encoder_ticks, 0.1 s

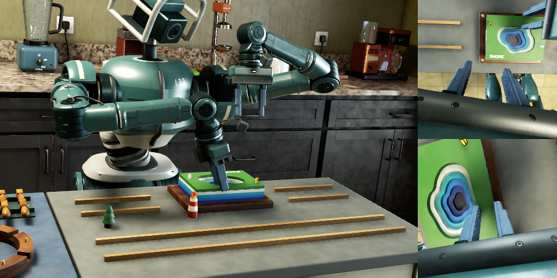R joints 89 13 -82 95 -88 80 -8, 415 81 64, 0 32 -95, 100 0 0, 23. L joints 117 57 -70 131 -63 107 68, 304 199 222, 23 -3 -97, -20 -98 -2, 50. Torso joints 266. Base. Camera 1707 -528 537, -89 39 -25, 38 92 8
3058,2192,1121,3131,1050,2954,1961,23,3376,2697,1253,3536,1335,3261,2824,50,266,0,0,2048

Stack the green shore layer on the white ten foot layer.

3057,2191,1120,3132,1049,2953,1962,35,3376,2697,1253,3536,1335,3261,2824,50,266,0,0,2048
